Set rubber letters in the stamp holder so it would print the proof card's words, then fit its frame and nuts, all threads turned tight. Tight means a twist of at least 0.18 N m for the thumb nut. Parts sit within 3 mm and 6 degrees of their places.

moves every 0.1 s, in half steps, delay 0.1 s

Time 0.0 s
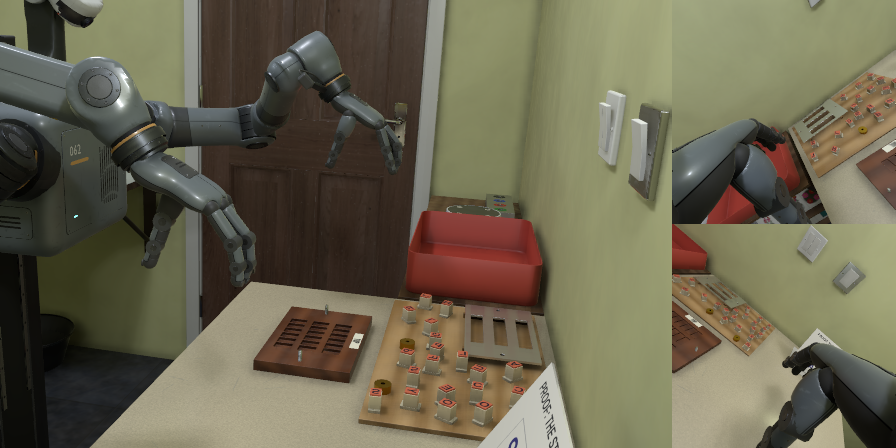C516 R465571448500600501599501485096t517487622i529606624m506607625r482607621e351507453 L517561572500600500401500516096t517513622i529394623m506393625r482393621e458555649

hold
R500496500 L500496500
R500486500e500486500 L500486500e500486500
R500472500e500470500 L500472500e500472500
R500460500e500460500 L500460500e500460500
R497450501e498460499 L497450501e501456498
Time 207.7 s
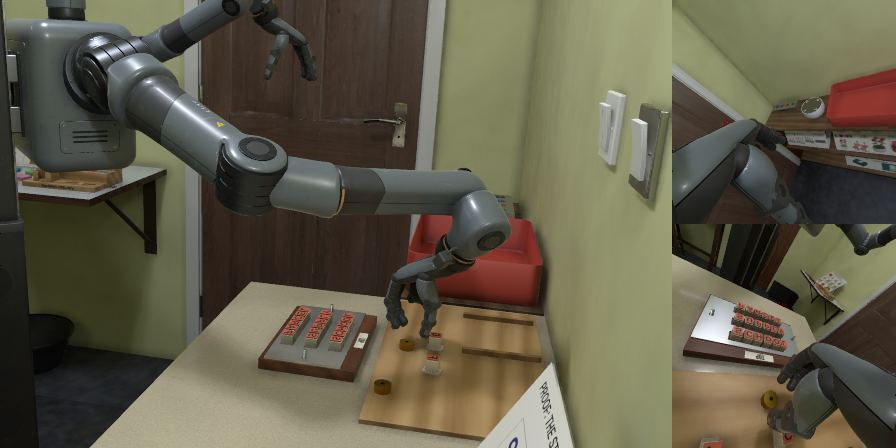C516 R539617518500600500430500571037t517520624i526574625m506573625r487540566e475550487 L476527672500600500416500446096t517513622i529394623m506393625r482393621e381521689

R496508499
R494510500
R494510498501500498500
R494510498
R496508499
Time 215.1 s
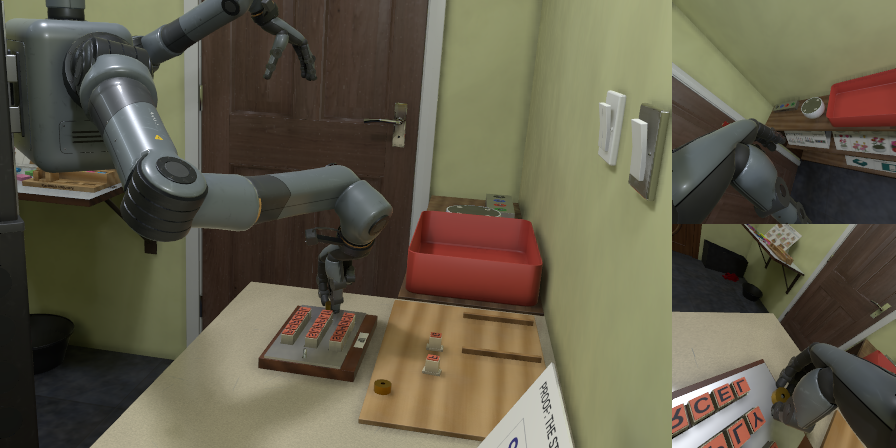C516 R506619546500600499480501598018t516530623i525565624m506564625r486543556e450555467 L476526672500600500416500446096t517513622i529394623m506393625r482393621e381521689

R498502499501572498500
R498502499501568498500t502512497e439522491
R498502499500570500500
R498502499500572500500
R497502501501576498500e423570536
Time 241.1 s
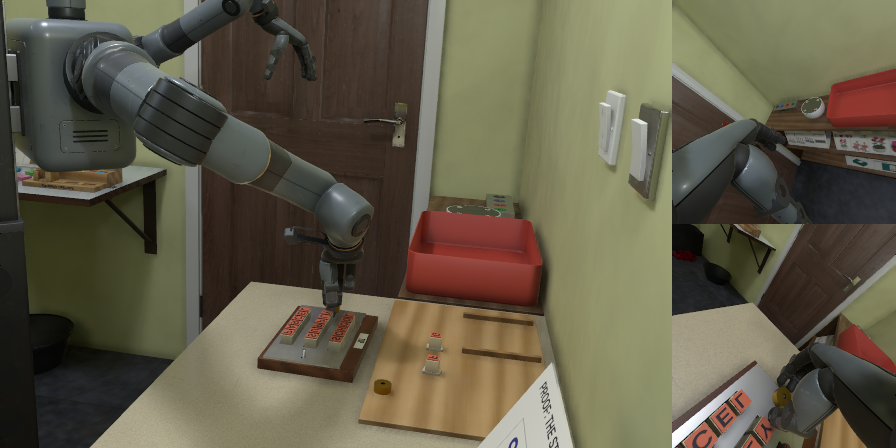C516 R505620545500600500490500600032t517523623i526571624m506571625r487540566e457532463 L476527672500600500416500446096t517513622i529394623m506393625r482393621e381521689

R500500500500430500500
R503500499497418501500
R503500499497406501500
R503500499497404501500
R503498499497438501500
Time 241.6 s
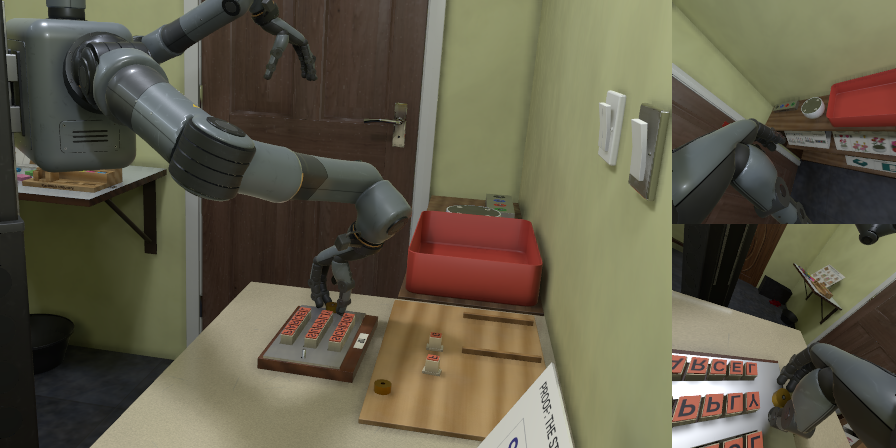C516 R506620545500600500422500563032t517523623i526571624m506571625r487540566e467544474 L476527672500600500416500446096t517513622i529394623m506393625r482393621e381521689

R501498498498478499500
hold
hold
hold
hold
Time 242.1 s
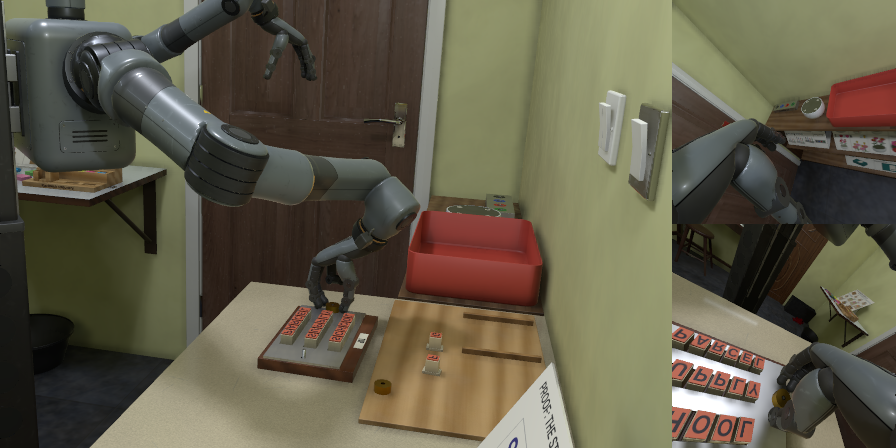C516 R506619545500600500417500555032t517523623i526571624m506571625r487540566e469545476 L476526672500600500416500446096t517513622i529394623m506393625r482393621e381521689

R501502503t500504500i500496500m500495500
R501504503500502500500
R502502501500504500500t500504500i500496500m500495500
R503500499500504500500t500503500i500496500m500494500
Rt500503500i500496500m500495500
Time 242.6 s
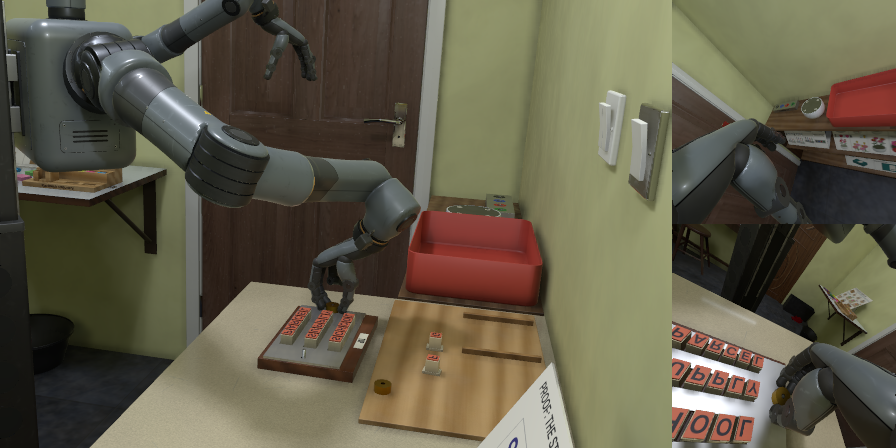C516 R506620545500600500418500557022t517527623i525567624m506566625r487540566e469545476 L476527672500600500416500446096t517513622i529394623m506393625r482393621e381521689

R500500500500510500500t500503500i500496500m500500499
R498502499500548500500t500501500i500499500m500498499
R498502499500586500500t500506499i500498499m500495498r500500499
R497500501501594498500t501510497i500496498m500493498r500500497e455458448
R499500502503586499500t501512497i500495499
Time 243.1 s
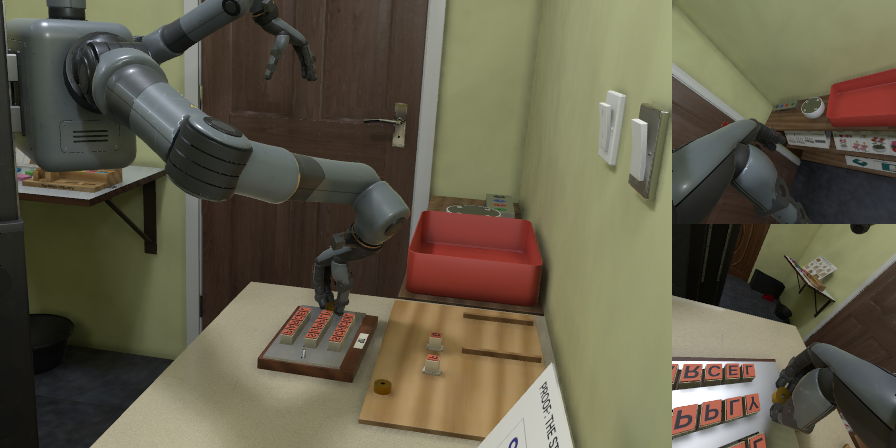C516 R506620545500600499457501590019t517529623i525564624m506564625r487540565e461540468 L476527672500600500416500446096t517513622i529394623m506393625r482393621e381521689

R499500502503572499500r500500497
R499500502501560498500i500495499m500493498r500500497e482454479
R499500502501550498500
R499502502501544498500t502512497r500500497
R502502501500544500500
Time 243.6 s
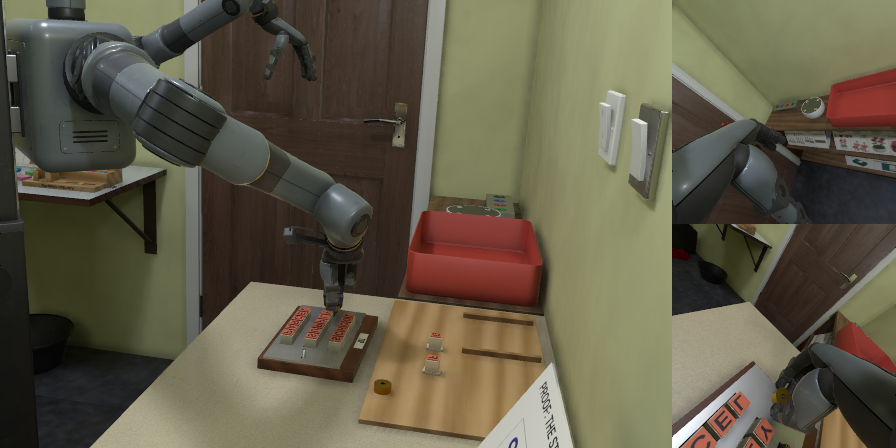C516 R506620545500600499512501599018t516529623i525563624m506563625r487540561e456529462 L476526672500600500416500446096t517513622i529394623m506393625r482393621e381521689

R499502502500544500500t502512497r500501497
R499502502500546500500
R499502504503548499500e439570480
R499502504503552499500r500501499
R499502502500560500500
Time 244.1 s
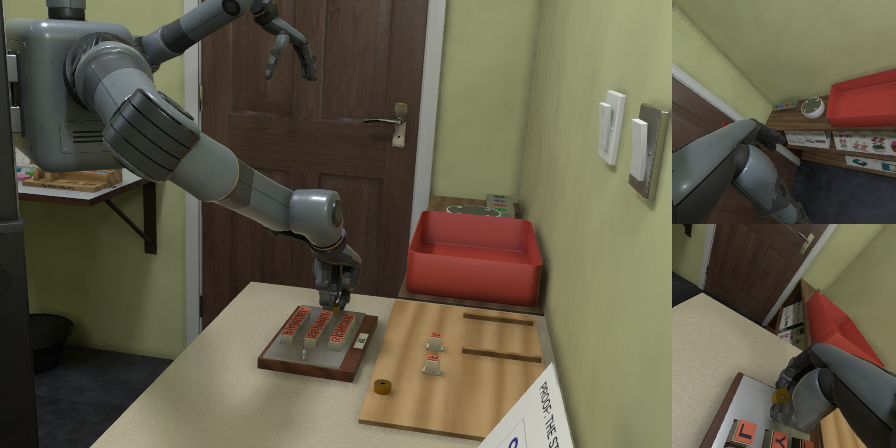C516 R506620546500600500553500585018t516528623i525563624m506563625r487541558e445539458 L476526671500600500416500446096t517513622i529394623m506393625r482393621e381521689

R499502502500570500500
R501502503501580498500
R501502503500588500500
R501502503500586500500t502509498i500497499m500495498r500501499
R499502502498556499500t501503499i500499499m500498499r500501500
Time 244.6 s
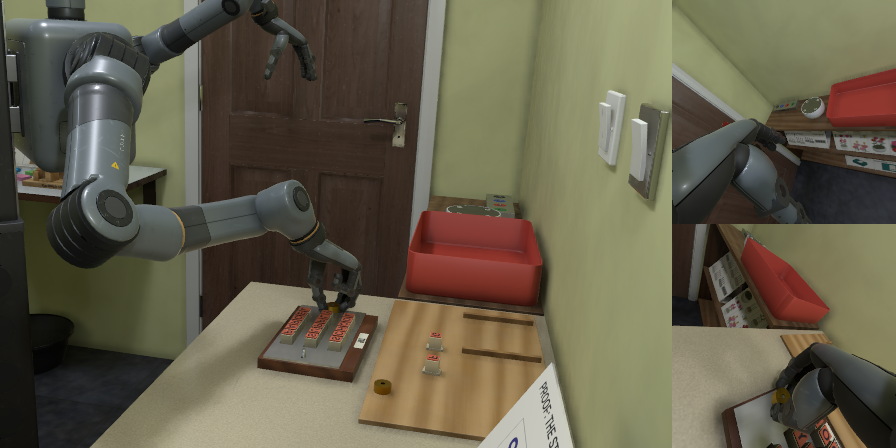C516 R506620546500600501596500527018t516529623i525563624m506563625r487542557e425570470 L476526672500600500416500446096t517513622i529394623m506393625r482393621e381521689

R499502502498518499500t500499500i500501500m500501500r500499500
R499500502500468500500t500498500i500501500m500501500r500499501
R498500499499426502500t500498500i500502500m500502500
R499500497499412502500t500498500i500503500m500502500e560390432
R499500497500414500500t500495500i501505500m500507499r500500501
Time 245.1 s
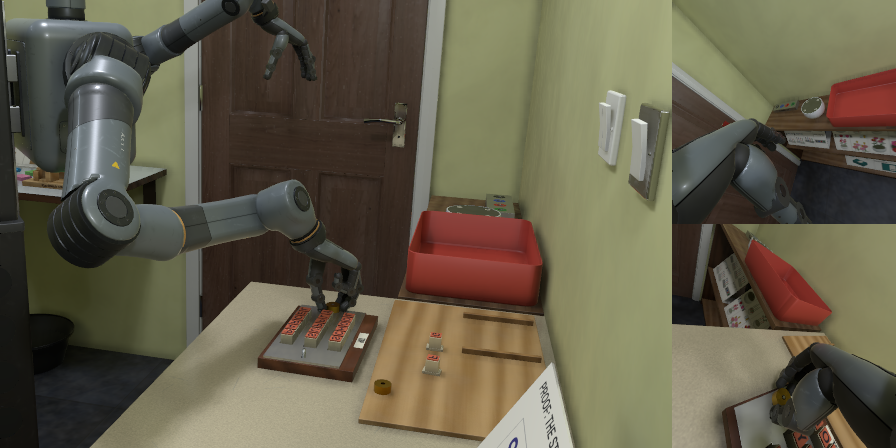C516 R506620546500600500581500559023t516526623i525566624m506566625r487542558e432558462 L476526672500600500416500446096t517513622i529394623m506393625r482393621e381521689

R499500497500426500500t500497500r500499505
R500500500499436502500i500504501m500504500r500498506
R500500500499444502500t501499500r500499506
R501500496501450503500r500500504
R502500494499454502500r500500503
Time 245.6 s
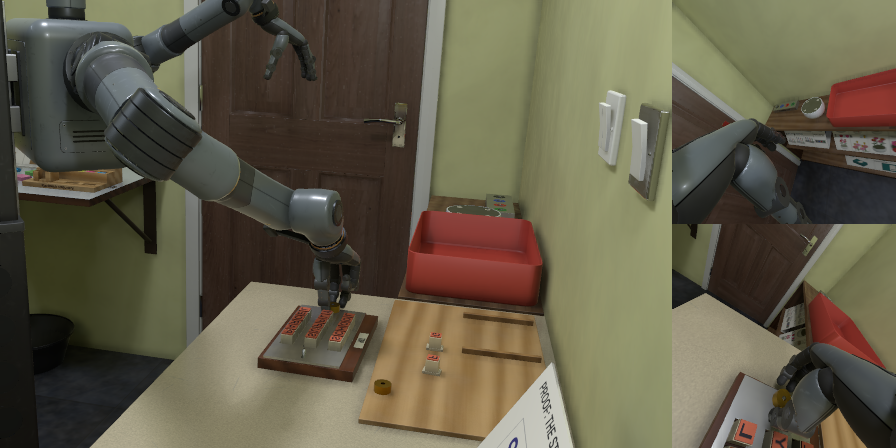C516 R505620546500600500533500594032t517523623i526571625m506571625r487540565e453528460 L476527672500600500416500446096t517513622i529394623m506393625r482393621e381521689

R504498495500456500500
R501498498500456500500
R498498499499456502500
R498498499499450502500
R500500500499442502500
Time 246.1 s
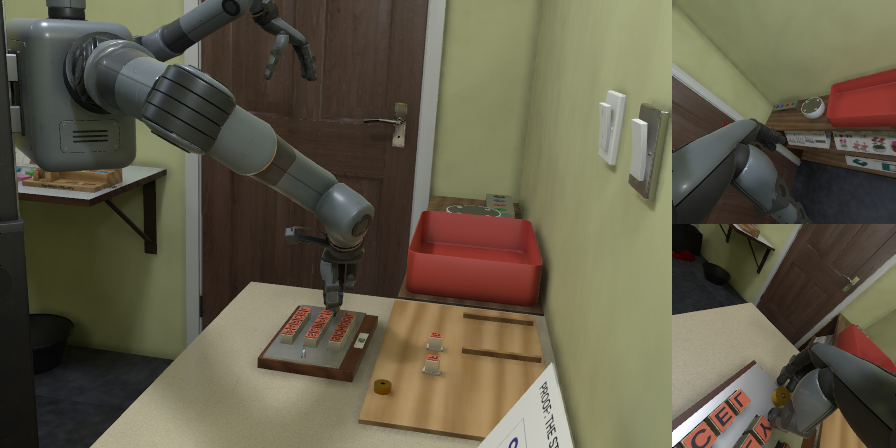C516 R506620545500600499491501600032t517522623i526571625m506571625r487540566e459529464 L476526672500600500416500446096t517513622i529394623m506393625r482393621e381521689

R502500501499432502500
R502500501499420502500
R501500498499406502500
R501500498500402500500
R503500499498436499500
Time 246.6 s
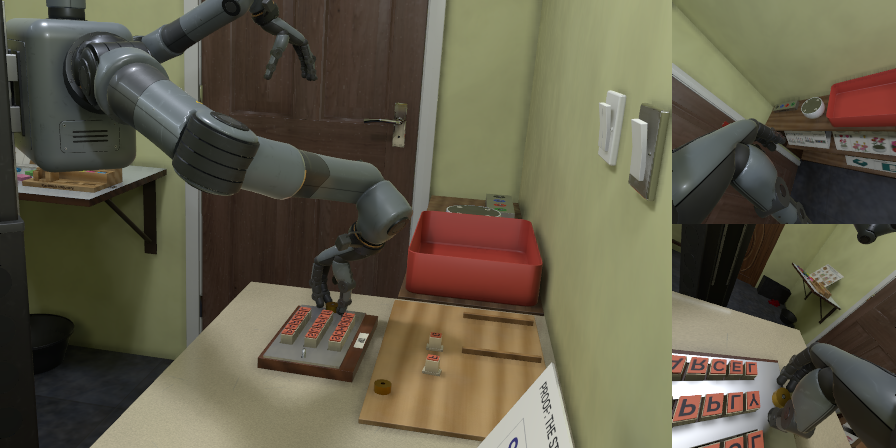C516 R506620545500600501423499564032t517522623i526571625m506571625r487540566e468543474 L476527672500600500416500446096t517513622i529394623m506393625r482393621e381521689

R503500499498476499500
R499500497
hold
hold
hold
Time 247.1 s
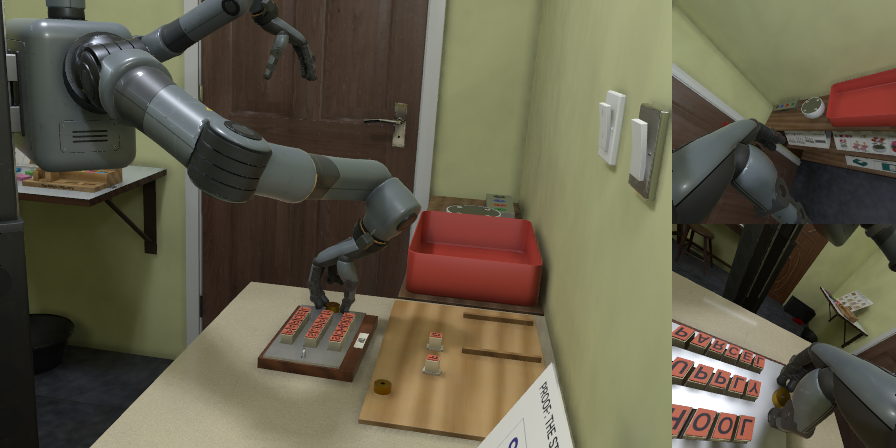C516 R506620545500600500416500555032t517522623i526571625m506571625r487540566e470544476 L476526672500600500416500446096t517513622i529394623m506393625r482393621e381521689

R501500503497502501500t500505500i499494500m500494500
hold
R500500500500504500500i499494500m500494500
Rt500504500i499493500m500494500
R500500500500504500500i500498499m500499499
